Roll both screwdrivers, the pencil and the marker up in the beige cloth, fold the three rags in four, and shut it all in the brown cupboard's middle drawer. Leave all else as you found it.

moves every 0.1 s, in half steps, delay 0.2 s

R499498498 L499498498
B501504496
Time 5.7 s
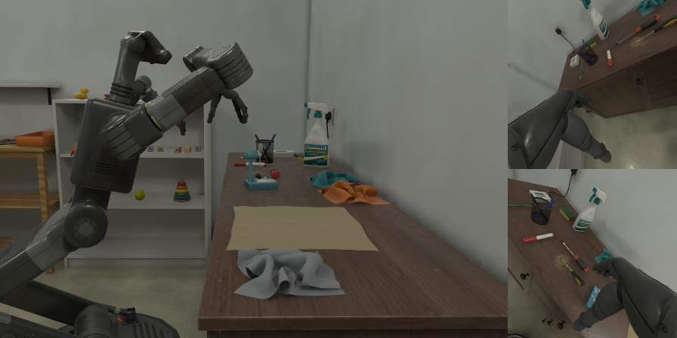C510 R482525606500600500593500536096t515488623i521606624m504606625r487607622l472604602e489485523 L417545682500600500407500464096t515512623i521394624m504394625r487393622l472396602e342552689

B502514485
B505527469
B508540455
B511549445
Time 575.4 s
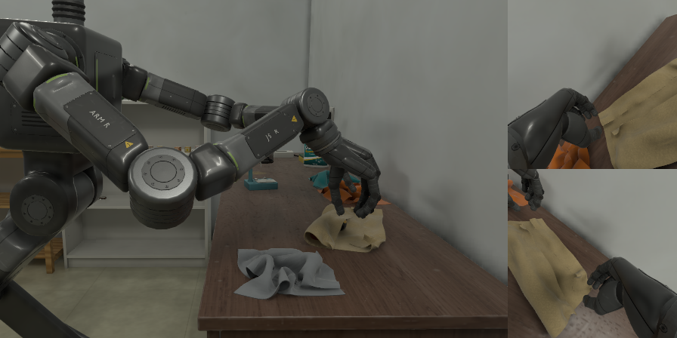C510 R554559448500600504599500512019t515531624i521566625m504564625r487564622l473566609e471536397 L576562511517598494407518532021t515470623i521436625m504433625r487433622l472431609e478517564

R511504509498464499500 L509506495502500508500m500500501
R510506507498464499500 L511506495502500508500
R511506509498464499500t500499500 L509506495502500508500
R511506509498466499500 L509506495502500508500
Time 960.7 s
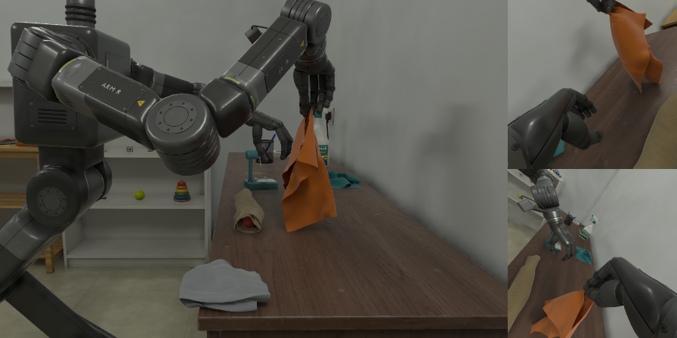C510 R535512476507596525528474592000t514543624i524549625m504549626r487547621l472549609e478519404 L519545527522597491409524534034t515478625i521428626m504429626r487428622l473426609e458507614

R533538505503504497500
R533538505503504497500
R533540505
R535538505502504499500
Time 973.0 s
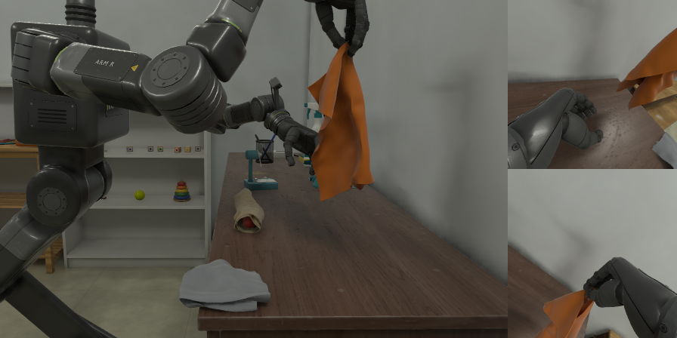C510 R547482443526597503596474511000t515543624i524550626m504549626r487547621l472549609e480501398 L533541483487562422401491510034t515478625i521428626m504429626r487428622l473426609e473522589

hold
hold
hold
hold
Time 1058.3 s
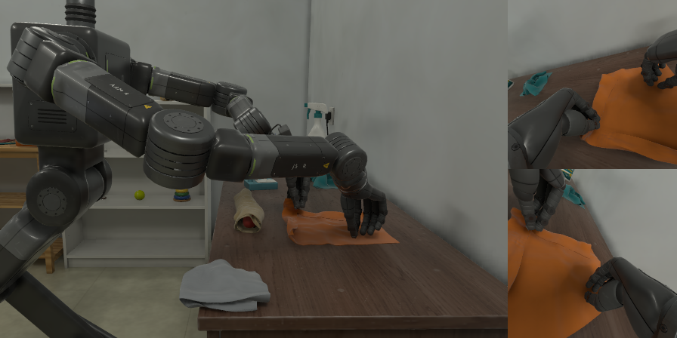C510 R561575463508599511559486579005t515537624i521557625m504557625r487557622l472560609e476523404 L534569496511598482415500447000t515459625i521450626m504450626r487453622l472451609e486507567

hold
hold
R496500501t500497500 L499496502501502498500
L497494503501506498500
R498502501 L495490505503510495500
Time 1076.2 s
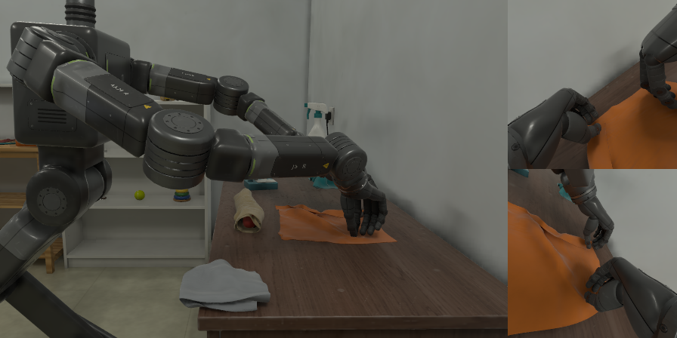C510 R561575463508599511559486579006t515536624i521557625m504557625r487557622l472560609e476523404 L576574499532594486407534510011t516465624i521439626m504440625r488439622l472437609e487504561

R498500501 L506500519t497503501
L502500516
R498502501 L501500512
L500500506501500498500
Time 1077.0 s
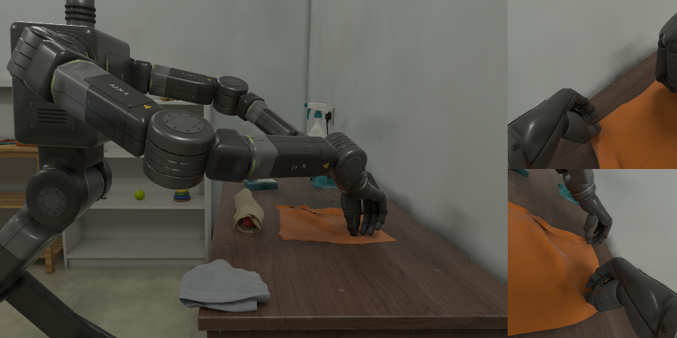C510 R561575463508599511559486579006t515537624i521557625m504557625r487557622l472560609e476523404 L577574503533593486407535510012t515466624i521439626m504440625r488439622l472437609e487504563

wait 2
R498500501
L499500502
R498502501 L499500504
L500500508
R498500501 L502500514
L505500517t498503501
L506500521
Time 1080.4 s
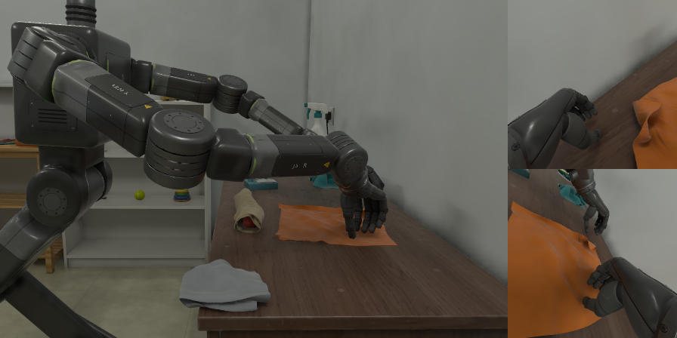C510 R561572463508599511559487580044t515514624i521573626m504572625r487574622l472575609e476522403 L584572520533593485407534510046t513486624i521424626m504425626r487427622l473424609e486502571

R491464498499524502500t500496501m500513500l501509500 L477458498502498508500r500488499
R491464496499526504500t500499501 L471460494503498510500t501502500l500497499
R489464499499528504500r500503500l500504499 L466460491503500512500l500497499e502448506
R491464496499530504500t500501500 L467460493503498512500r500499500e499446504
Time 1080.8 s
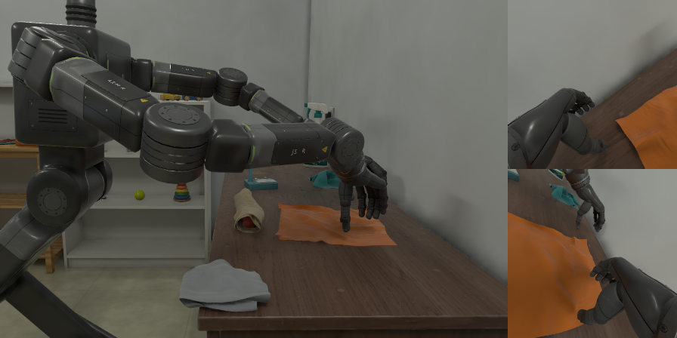C510 R560566462508599510568488573072t515502624i521589626m504589625r487589621l473590609e475519399 L581565521529595487405531509072t515497625i521410626m504411626r487411622l473411609e486494574

R491466498497530505500 L467458493503498512500
R491466498497530505500e504476491 L466460491503498512500
R491466498499528504500 L466462491503500512500
R489468499499528504500 L464466490503500512500
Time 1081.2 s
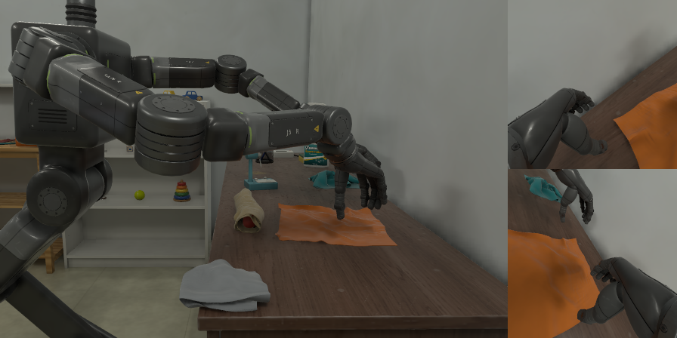C510 R559560461506600507581491558072t515503624i521590626m504590625r487591621l473592608e474515396 L575558519522597489403523509072t515497624i521410626m504410626r487409621l472408608e486485576

R487472498499528504500 L460472491503500512500
R485478500499528504500 L457480487503500512500
R485482498499528504500 L452488487503500512500
R485484500500528506500 L452490485501500512500e498478499
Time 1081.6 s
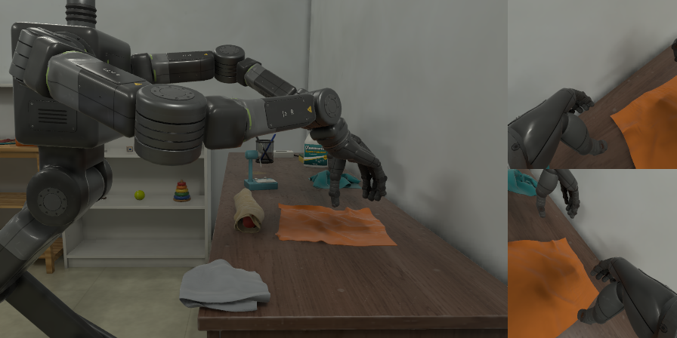C510 R556554461504600506592494540072t515503624i521590626m504590625r487591621l473592608e474512394 L566552517514599492402515509072t515497624i521410626m504410626r487409621l472408608e484479577

R484484501502528506500 L452492487501500512500e494476502
R484484501501526504500 L453490488503500512500
R484486501499524502500 L455492488503500512500
R485488500499522502500 L461494488501500510500
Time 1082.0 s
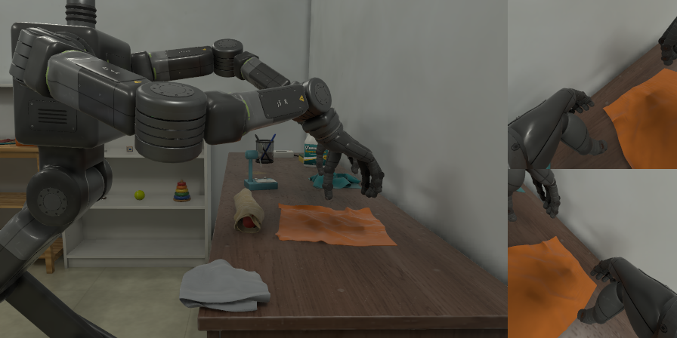C510 R554551461502600506597497522072t515503624i521590626m504590625r487591621l473592608e475511395 L557551514507600493401507509072t515497624i521410626m504410626r487409621l472408608e484474577

R490490501499516504500 L473494491500500508500
R494492500501510502500 L482496497
L489496499
hold
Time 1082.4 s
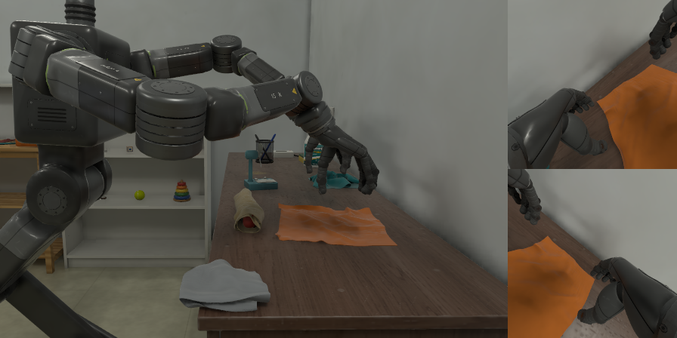C510 R552550460501600505599499511072t515503624i521590626m504590625r487591621l473592608e475511395 L552550512501600494400502509072t515497624i521410626m504410626r487409621l472408608e483473578

hold
hold
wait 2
R496504501 L499504498
R496512499500502500500 L499512496500502500500
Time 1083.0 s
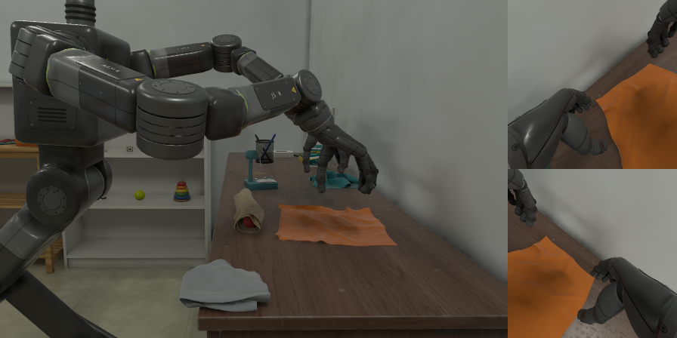C510 R552550460501600506599498510072t515503624i521590626m504590625r487591621l473592608e475511395 L551550512501600494400502509072t515497624i521410626m504410626r487409621l472408608e483472578

R491526498498506501500 L502526491500504500500
R491536498498508501500 L503538489502504499500
R487548499500510500500 L504550486502506499500e512526476
R487554498500510500500 L504556484500508500500
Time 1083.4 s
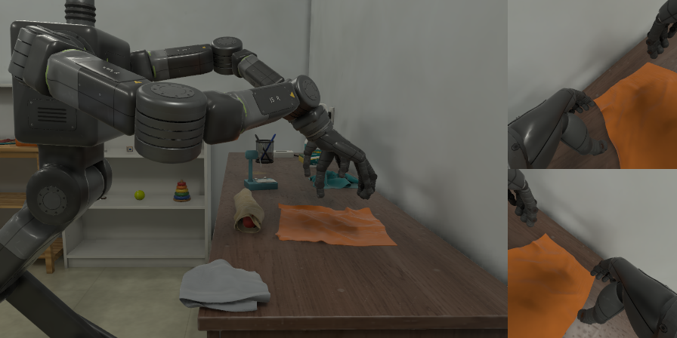C510 R551554460501600505600499507072t515503624i521590626m504590625r487591621l473592608e474513395 L552554511501600494401501511072t515497624i521410626m504410626r487409621l472408608e484476576

R486560496500510500500e492524500 L504560486500508500500
R491558496500508500500 L503558489
R494556500500506500500 L500556494
R496550501 L499550498500502500500
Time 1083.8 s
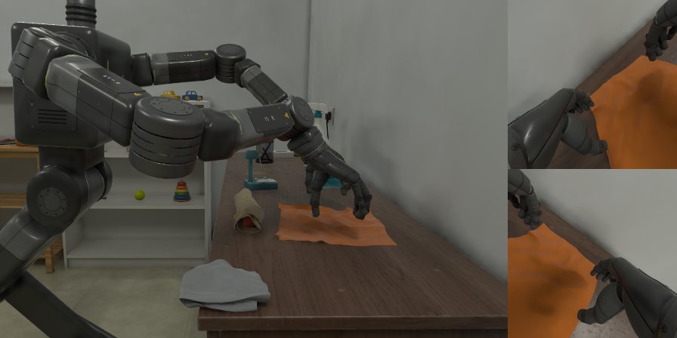C510 R549566459501600505600499501072t515503624i521590626m504590625r487591621l473592608e473518395 L553566508500600495401501516072t515497624i521410626m504410626r487409621l472408608e486482572

R498534501 L498534501
R496522501 L498522501
L499508502
R497502503
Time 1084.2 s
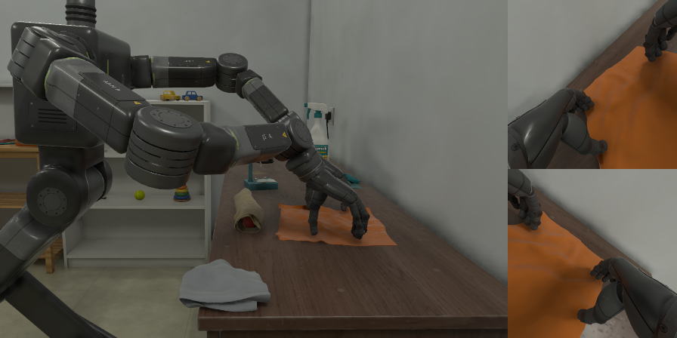C510 R549574459501600505600499500072t515503624i521590626m504590625r487591621l473592608e472522396 L553574507500600495401501516072t515497624i521410626m504410626r487409621l472408608e487488570

R499498502
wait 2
R498500501 L498500501
R498502501 L498504501
R498506501 L498506501
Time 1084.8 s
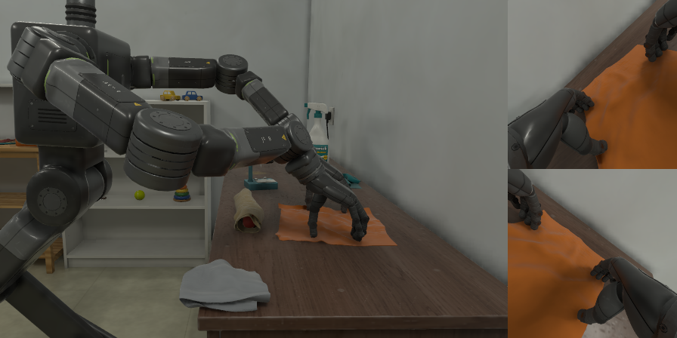C510 R548575459501600505600499500072t515503624i521590626m504590625r487591621l473592608e472522396 L553575507500600495401501516072t515497624i521410626m504410626r487409621l472408608e487488570

R499506502 L498506501
R499508502 L496508501
R499510502
R498510501m501501501 L498508501
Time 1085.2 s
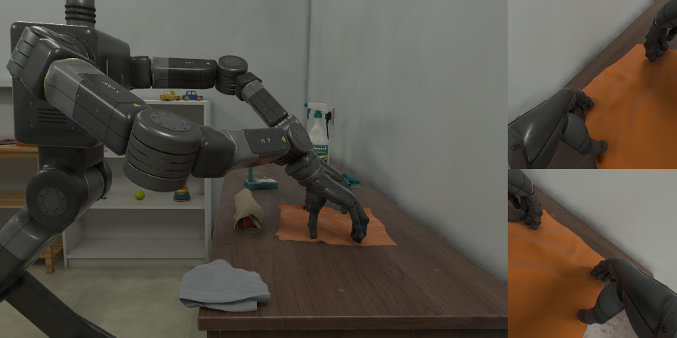C510 R549575459501600505600499500072t514503624i521590626m504590625r487591621l473592608e471522397 L553575507501600495401502516072t515497624i521410626m504410625r487409621l472408608e487489570

hold
Rm501502501 Lm501499500
Rt501501501 L496508501
R496508501
Rt502502501 Lm500499501
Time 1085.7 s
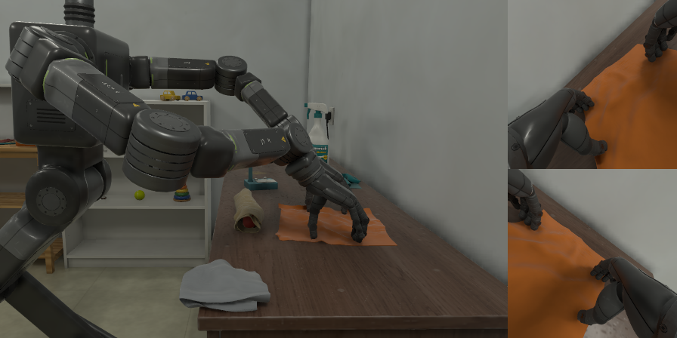C510 R549575459501600505600499500072t514503625i521590626m504590625r487591621l473592608e472523397 L553575507501600495401501516072t515497624i521410626m504410625r487409621l472408608e487490570

Rt502502500m500502501 Lt500500501m500499501
Rt501504500i500498500m500499500r500496500l500496501
Rt501511500i500494500m500497500r500494500l500495501
Rt501518500i500490500m500494500r500494500l500495501
Rt501514500i500494500r500496500l499499499 L498510501t500497500i500501500m500501500r500504500l500504501
Rt501509500i500497500m500495500r500495500l499499499 Lt501489500i500505500m500503500r500505500l500505501
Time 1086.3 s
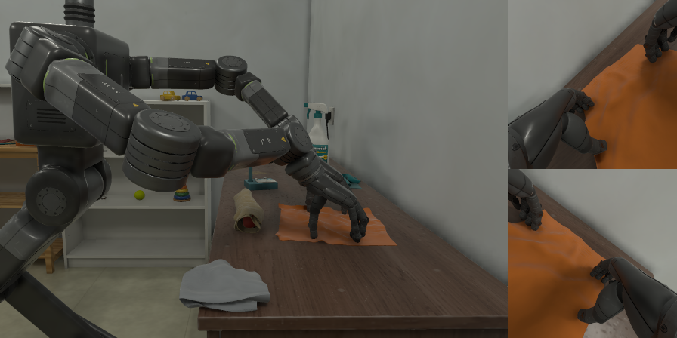C510 R548575459501600505600499500060t515510625i521583626m504586625r487585621l474583611e472523397 L553575507500600495401501516072t515496625i521410626m504410625r487409621l472408608e487489570

Ri500497500m500494500r500493500l499496498 Lt501481499i500509500m500506500
Rr500493500 Lt501479499i500509500m500506500r500503500
Rt500502500i500498500r500495500l499497498 Lt501486499i500506500m500507500r500505500l500504500
Ri500499500m500497500r500496500l500498499 L499510502i500505499m500508500r500509500l500508500
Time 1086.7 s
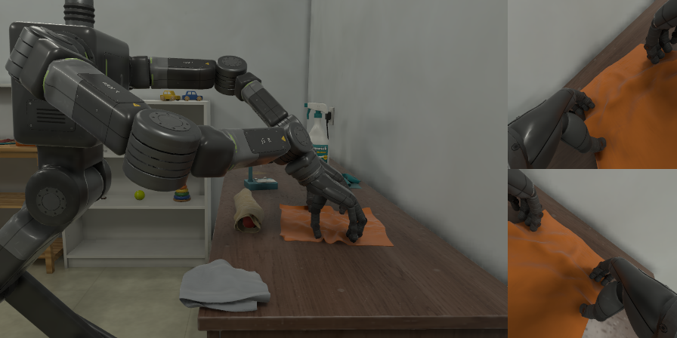C510 R548575459501600505600499500052t515513625i521580626m504581625r487578622l473578610e472523397 L553575507500600495401501516054t515485625i521418626m504414625r487414621l472413609e487489570

Rr500497500l500498500 Li500505499m500508500r500510500l500510500
Rt500502500l500498500 Lt500499500r500508500l500508500
Rr500498500 Lm500504500r500506500l500505500
Rt500504500i500498500m500498500l500499500 Lt500498500i500502500m500504500l500503500
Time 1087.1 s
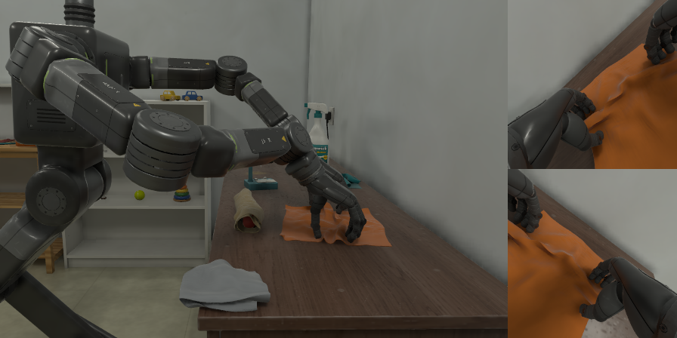C510 R549575459501600505600499500051t515512625i521579626m504579625r487574622l472576609e472523397 L553575507500600495401501516042t515480624i521424625m504422625r487426621l472424609e487490570

Rt500509499i500496499m500497500 Lt500493499i500504500m500505500r500503500l500502500
Rt501512498i500495499m500496499l500499500 Lt501492499i500505500l500502500
Rt501512499i500495500m500496500r500499500l500498500 Lt501492499i500504500m500504500r500502500l500503500
Rt501510499i500495500m500495500r500497500l500497500 Lt500494499i500504500m500504500r500503500l500503500
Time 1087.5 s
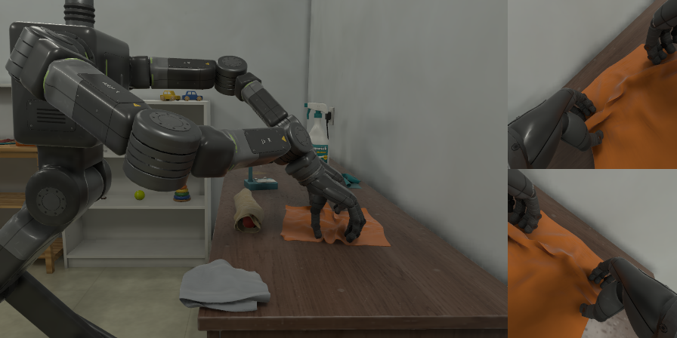C510 R549575459501600505600499500043t515517624i521575625m504576625r487573622l472575609e472523397 L553575507500600495401501516034t515476623i521428625m504426624r488429621l472426609e487490570

R498508499t500507499r500496500l500496500 Lt500495499m500504500r500503500l500503500
Rt500507499i500495499m500495500r500496500l500496500 Lt500496500i500503500m500504501r500503500l500503500
Rm500496500r500496500l500496500 Lt500496500i500503500r500503500l500503500
R496508499t500504500i500496500r500497500l500497500 Li500503500m500503501r500503500l500503500
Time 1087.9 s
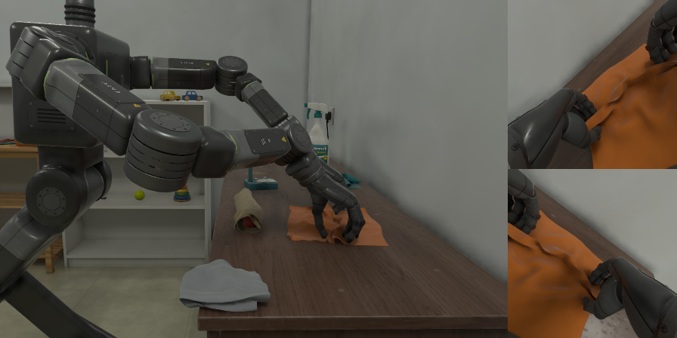C510 R549575459501600505600499500029t516527623i521570625m504572624r487569622l472571609e472523397 L553575507501600495401502516024t516470622i521431625m504431624r488432621l472430609e487490570

Rt500503500i500497500m500497501r500497500l500497500 L495510504t500496499i500504499m500503500r500503500l500503500
R496510499t500504500i500497500m500497501r500497500l500497500 Lm500503500r500503500l500503500
Ri500497500m500497501r500497500l500497500 Lt500497500i500503500l500503500
Rt500504499i500497499m500497500r500497500l500497500 Lt500498500r500502500
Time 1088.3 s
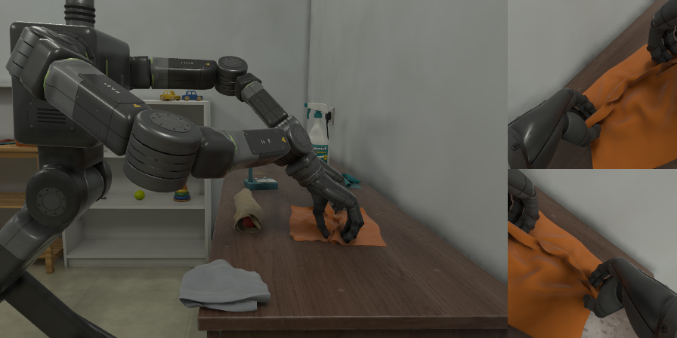C510 R549575459502600505600498500021t516531623i521566624m504567624r487565622l472567609e472523397 L553576507501600495401502516016t516466622i521435624m504434623r488436621l472434609e487490570

R496508499i500497499m500497500r500497500l500497500 Lt500498500i500502500m500501501
Rt500503500 Lt500498500i500502500m500502501r500502500l500502500
R496508499i500499500 Lt500498500i500503500m500502501r500502500
Ri500499500m500499501r500499500l500499500 Lt500498500m500502501r500502500
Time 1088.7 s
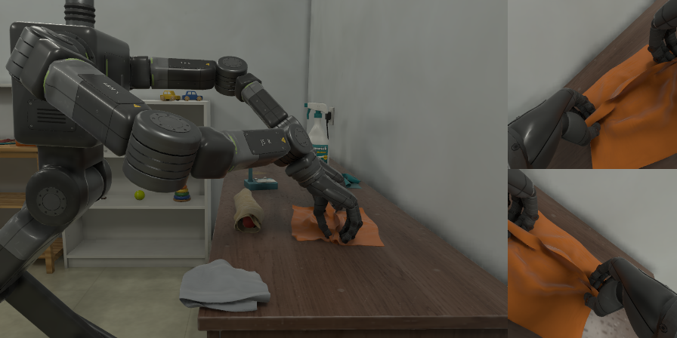C510 R549576459502600505600498500013t516534622i521562624m504563623r487562622l472563609e472523397 L553576507501600495401502516011t516464622i521438624m504437623r488438621l472437609e487490570

Rt500502500i500498501m500499501r500498500l500498500 Lt500498500i500502500m500502501r500502500l501502500
Rt500502500m500498501 Lt500497500i500502500r500502500
R498510499t500503500i500498500r500498500l501498500 Li500502500m500502501r500502500l500502500
Rt500503499i500497499m500498500r500498500l501498500 L494510502i500503500r500502500l500502500
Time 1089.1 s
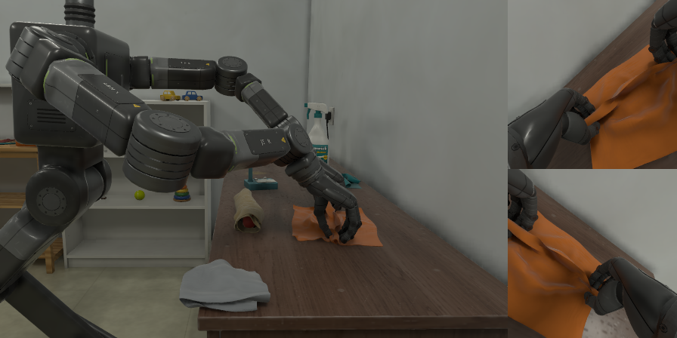C510 R549575459502600505600498500010t516536622i521561624m504562624r487560622l472562609e471523397 L553576507501600495401502516007t516462622i521440624m504440624r488441621l473439609e487490570

Rr500498500l500498500 Lt500498499m500502500r500503500l500503500
R496508499m500498501r500498500l500498500 Lt500497499i500503499
R496508499t499503500i500498500 Lr500502500l500502500
Lm500501501
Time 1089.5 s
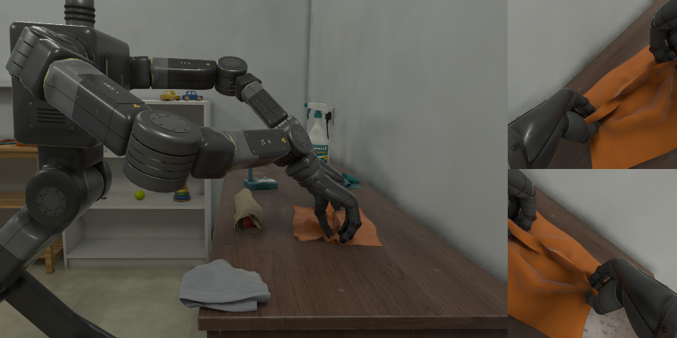C510 R549576459502600505600498500007t517537622i521559624m505560623r487558622l472559609e472523397 L553576507501600495401502516002t516460622i521442624m505442623r488444621l473442609e487490570

hold
Rt499503499i500498500m500499501r500498500l500499500
R496510499t500503499m500498500l500498500
hold
Ri500498500r500499500
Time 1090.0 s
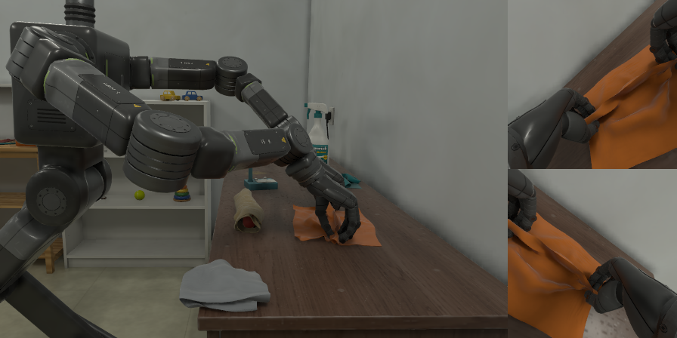C510 R549576459502600505600498500003t516539622i521557624m505558624r487556622l472558609e472523397 L553576507501600495401502516001t516459622i521443624m505444623r488444621l472443609e487490570

Rl500499500
Rt499503500r500499500
Rt499504499
Ri500498499m500498500r500499500l500499500
Rr500499500 Lr500501500
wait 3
Rt500506498i500496499m500498500 Lt500495499i500503500m500500501
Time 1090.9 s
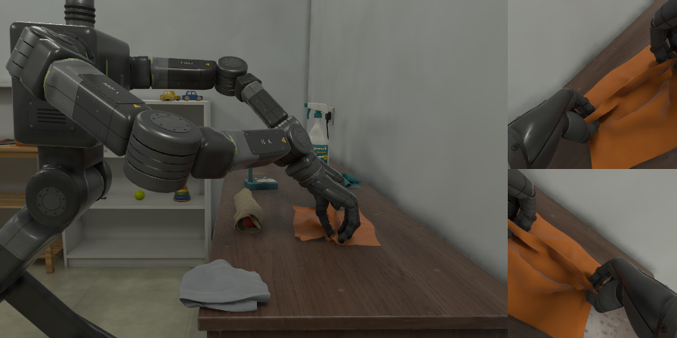C510 R549575459502600505600498500001t516540622i521556624m504556624r487553622l472555609e472523397 L553576507501600495401502516000t516459622i521443624m505444623r488445621l472443609e487490570

Rt500512496i499493498m500496500 Lt501490496i499506498m500502500
Lt501489496l500501500
Rt501513495 Lt501488496i500507498m500503500
Ri500492497m500496499r500499500l500499500 Li500507498
Rt501513495 Lr500501500l500501500
Lt501488495i499508498m500504500l500502500
Rt501514495r500499500l500499500 Lr500502500
Rm500496499 Lt501487495m500504499
Li500509497m500504499
Ri499491497 Lt501486494r500501500l500501500
R496508499
R495504497 L495508504501498502500
R495498497m500495499r500499500l500499500 L495500504
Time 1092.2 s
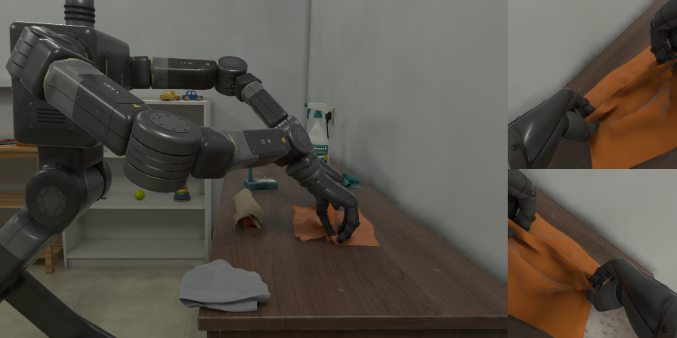C510 R549575460502600505600498500000t516540623i520556625m504555624r487552622l472554609e472523397 L553575507501600495401502516000t516459623i521444625m504445624r488448621l472446609e487490570

R495490497t501514494 L493492504
R498478499501498502500i500490497 L493480504501498502500
R498468499t501515494r500499500 L492470502
R496464499500498500500 L492464502500498500500
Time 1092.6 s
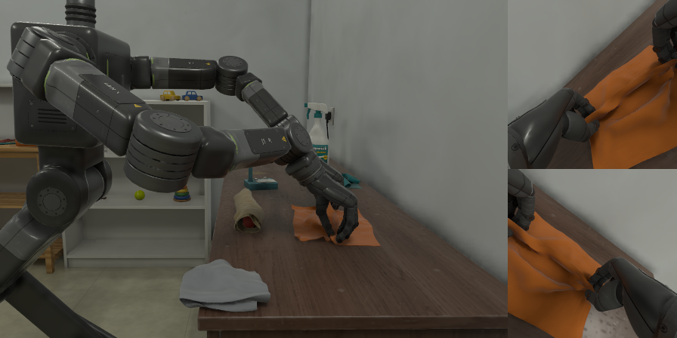C510 R549574459501600505600499500000t516540623i520556625m504554625r487551622l472553609e471522396 L553574507500600495401501515000t516459622i521444625m504445624r488448621l472446609e487489571

R493466498498498501500i500490496m500495498r500499500l500499500 L490466501500498500500
R493466498500496500500t501516494r500499500 L488466501500496500500
R493466498500496500500 L485468500
R491468498 L484468501501496502500e497472503
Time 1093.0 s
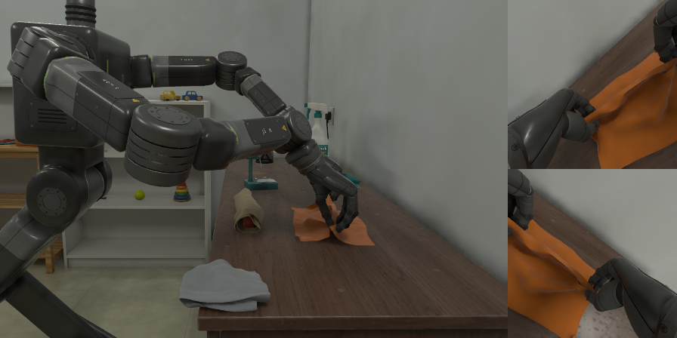C510 R548568459500600505600500502000t516540623i521555625m504554625r487550622l472552609e472520395 L551568507500600495401501514000t516459622i521444625m504445624r488448621l472446609e486485572

R489468499501496502500m501495498r500499500 L483468499
R489468499 L483468499
R489468499500496500500 L483468499500498500500
R489468499498496501500i499489496l501499500 L485468500
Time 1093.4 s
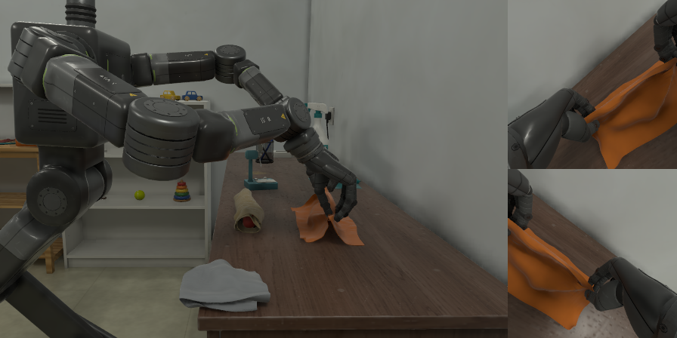C510 R546561458500600506600500504000t517540623i521555625m504554625r487549622l472552609e471517393 L548561507500600495401500512000t516459622i521444625m504445624r488448621l472446609e486480573

R489468499 L484470501501496502500
R489466499501496502500 L483468499
R491468496t500517493 L483468499
R489468497500496500500 L483468499500498500500
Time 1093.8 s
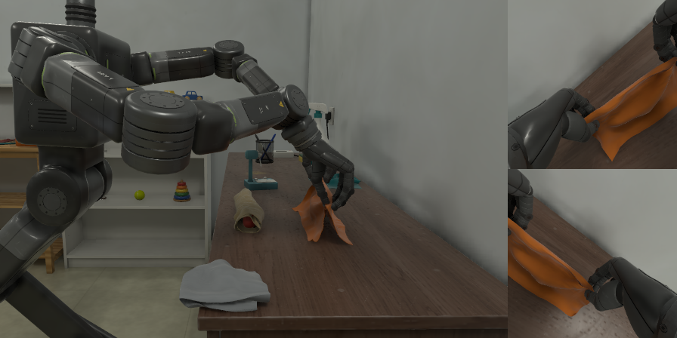C510 R545556458499600505600501506000t517540623i521555625m504554625r487549622l473551609e471515391 L546556507499600495400499510000t516459622i521444625m504445624r488448621l472446609e485476575

R489468499e499480490 L484470501
R489470499500498500500 L484470501500496500500
R491472498501498502500 L485472500
R492478500 L487478499e496482499
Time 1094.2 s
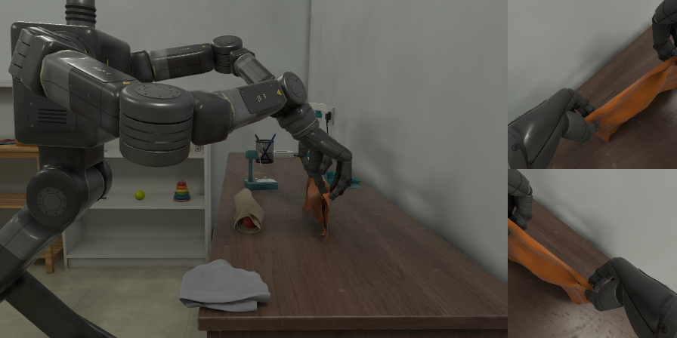C510 R543550457499600505600500508000t517540623i521555625m504554625r487549622l473551609e471511390 L543551506499600495400499508000t516459622i521444625m504445624r488448621l472446609e484472576

R496482501500498500500 L492482500
R496490501
L496496501
hold
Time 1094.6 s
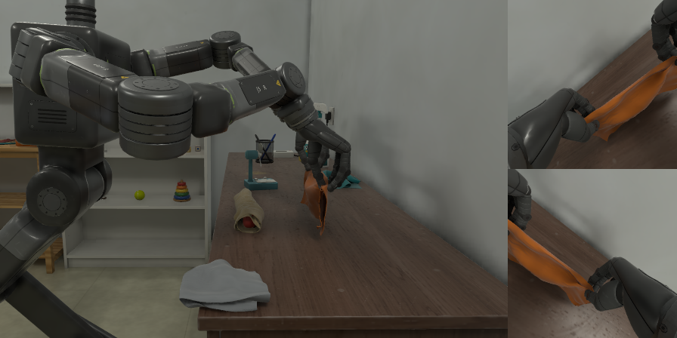C510 R542547457498600505600501510000t517540623i521555625m504554625r487549622l473551609e471510389 L541548506499600496400499508000t516459622i521444625m504445624r488448621l472446609e483470576

hold
hold
hold
R498500501
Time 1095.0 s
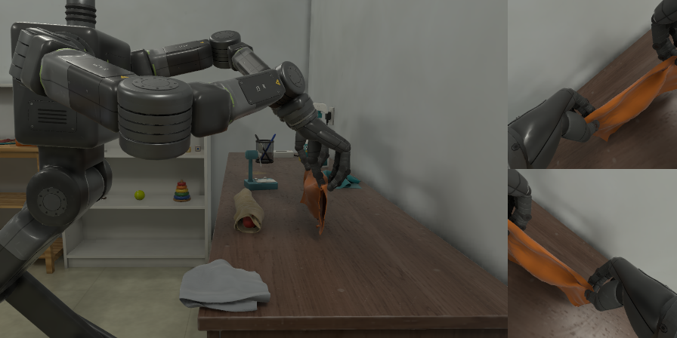C510 R542547457498600505600501510000t517540623i521555625m504554625r487549622l473551609e471510389 L541548506499600496400499508000t516459622i521444625m504445624r488448621l472446609e483470576

hold
hold
hold
hold
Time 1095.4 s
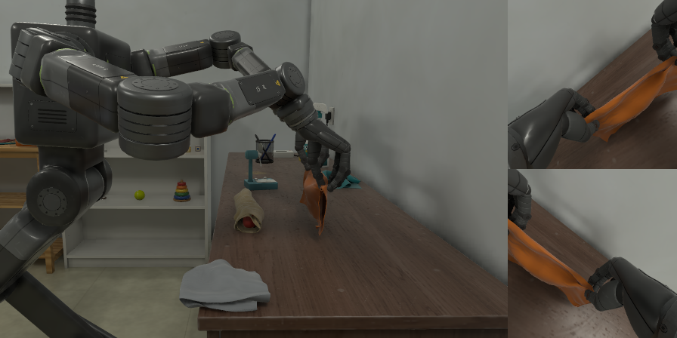C510 R542547457498600505600501510000t517540623i521555625m504554625r487549622l473551609e471510389 L541548506499600496400499508000t516459622i521444625m504445624r488448621l472446609e483470576

hold
hold
hold
hold
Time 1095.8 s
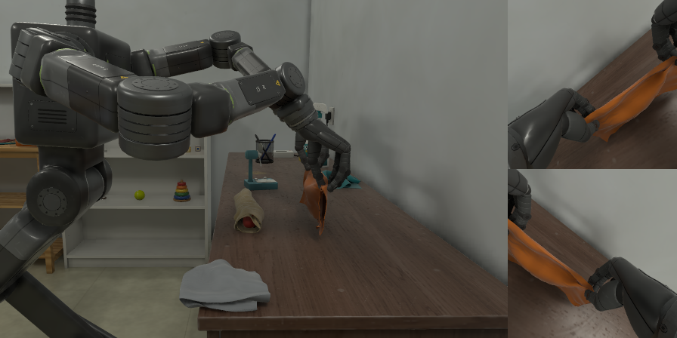C510 R542547457498600505600501510000t517540623i521555625m504554625r487549622l473551609e471510389 L541548506499600496400499508000t516459622i521444625m504445624r488448621l472446609e483470576

hold
R499500502 L499500502498498501500
R501502502 L501502502499498502500
R504508501499500502500 L504508501
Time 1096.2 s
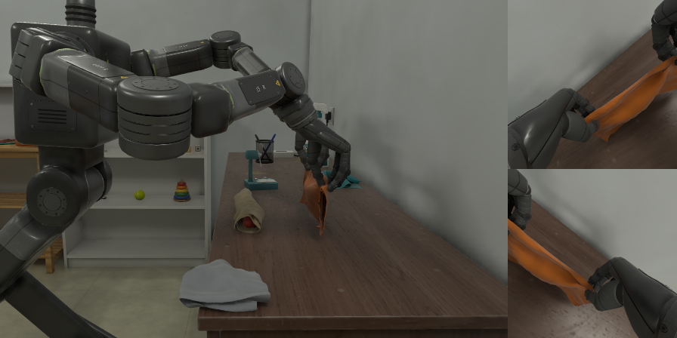C510 R542547457498600505600501510000t517540623i521555625m504554625r487549622l473551609e471510389 L541548506499600495400499507000t516459622i521444625m504445624r488448621l472446609e483470576

R507514502499498504500 L508514500499500504500
R511520501500498506500 L511520501500500506500
R511522503500500506500 L511522503500500506500
R515522502498500507500 L513522502500502506500
